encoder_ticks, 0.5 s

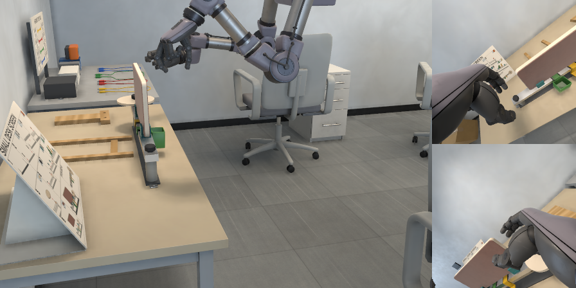R joints -3 20 103 98 -35 12, 520 -177 1037, 25 97 -2, 97 -25 3, 50, tips 15 14 124, 23 79 126, 5 80 126, -11 40 66, -27 38 60. L joints 14 14 126 10 -105 12, 475 324 1092, -5 0 -100, -99 -10 5, 50, tips 15 -14 125, 23 -79 126, 5 -80 126, -11 -40 66, -27 -38 59. Torso joints 567. Base. Camera 543 1683 1336, -13 -93 -34, -99 14 -1
2011,2275,3214,3169,1648,2188,50,15,14,124,23,79,126,5,80,126,-11,40,66,-27,38,60,2210,2203,3476,2161,848,2182,50,15,-14,125,23,-79,126,5,-80,126,-11,-40,66,-27,-38,59,567,0,0,2048

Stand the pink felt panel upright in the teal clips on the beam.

1944,2372,3283,3272,1700,2173,50,16,14,124,23,79,126,5,79,126,-12,40,66,-27,38,59,2135,2333,3568,2278,850,2292,50,15,-14,125,23,-80,126,5,-80,126,-12,-41,66,-27,-38,59,567,0,0,2048
